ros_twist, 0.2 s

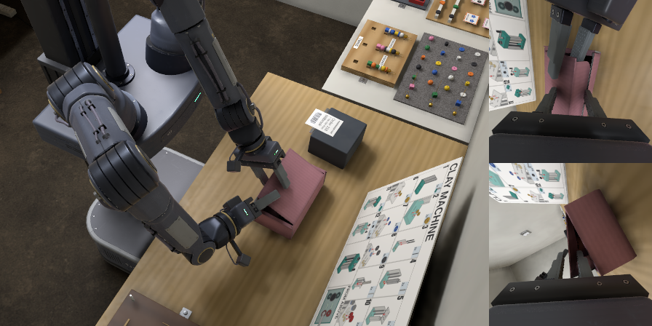R 487 -123 870, 39 90 -17, -39 -1 -92, 24. L 474 -74 865, 50 -2 -87, -87 4 -50, 53. Base. Camera 704 -685 1896, -26 50 -83, 89 46 0

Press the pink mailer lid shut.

right_twist: {linear: {x: -0.018, y: -0.037, z: 0.006}, angular: {x: 0.00, y: 0.00, z: 0.00}}
right_gripper: {position: 0.026}
left_twist: {linear: {x: 0.000, y: 0.000, z: 0.000}, angular: {x: 0.00, y: 0.00, z: 0.00}}
left_gripper: {position: 0.054}
cmd_vel: {linear: {x: 0.000, y: 0.000}, angular: {z: 0.00}}
